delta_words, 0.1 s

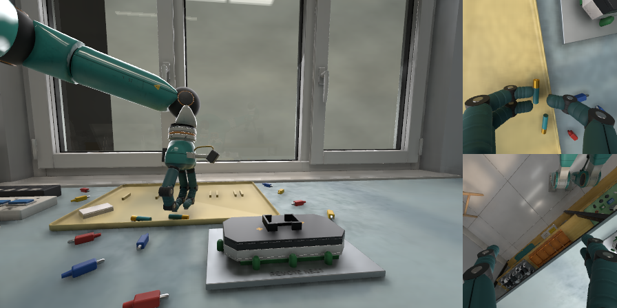R 369 -54 -30, 0 100 0, -83 0 56, 126, tips 0 -75 146, 12 74 147, -12 74 147. L -113 158 377, -3 98 -20, -15 -21 -97, 18, tips 0 18 129, 12 -16 130, -12 -17 130. Base. Head 34 6. Camera 183, 0 10 100, 100 0 0

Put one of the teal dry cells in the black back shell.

L left 1 down 13 away 1 tipnear 1 cw 1 close 1t500500500i500500500m500500500 B500500500
